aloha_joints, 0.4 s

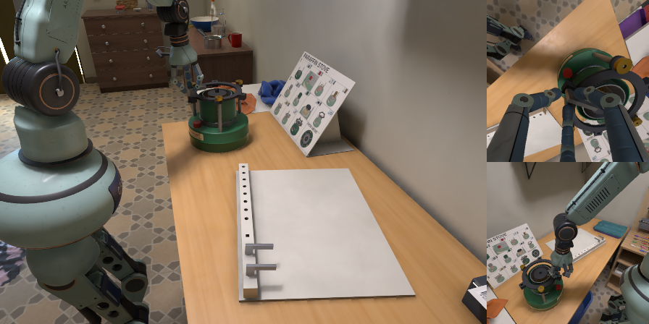R joints -42 19 115 -9 37 26, 350 301 238, 11 4 -99, 91 39 12, 24, tips 0 -20 147, 17 10 147, -18 10 146. Torso joints 314. Base. Camera 239 -846 644, 21 82 -53, 97 -26 -1
[-0.732, 0.327, 2.004, -0.163, 0.640, 0.454, 0.17, 0.000, -0.020, 0.147, 0.017, 0.010, 0.147, -0.018, 0.010, 0.146, 0.314, 0.000, 0.000, 0.000]

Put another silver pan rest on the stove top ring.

[-0.645, 0.208, 2.040, -0.127, 0.728, 0.382, 0.17, 0.000, -0.019, 0.146, 0.017, 0.010, 0.146, -0.018, 0.010, 0.146, 0.314, 0.000, 0.000, 0.000]
